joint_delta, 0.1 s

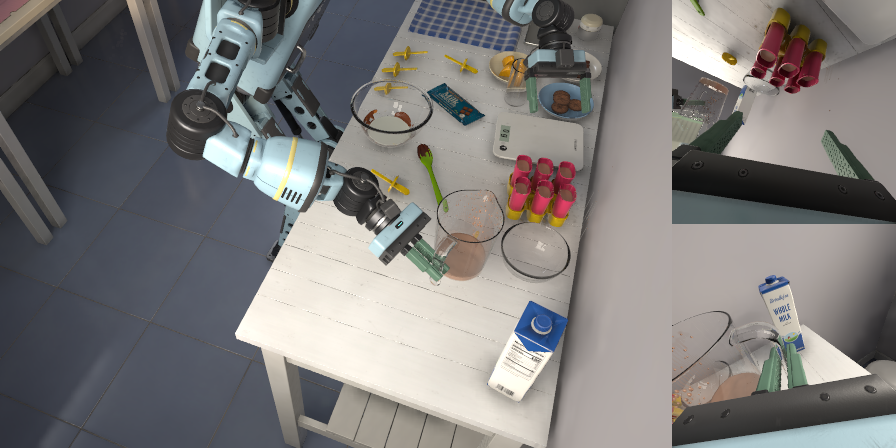R joints 105 87 -101 101 -3 -34 105, 575 -606 182, 89 -33 -31, -37 -93 -7, 9. L joints 102 -2 -66 41 96 -45 145, 712 -120 210, 34 -78 -53, 89 45 -9, 110. Torso joints 420. Base. Camera 614 -1196 1057, -23 56 -79, 93 36 -1

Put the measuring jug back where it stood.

R467531499460434551583491 B500500500
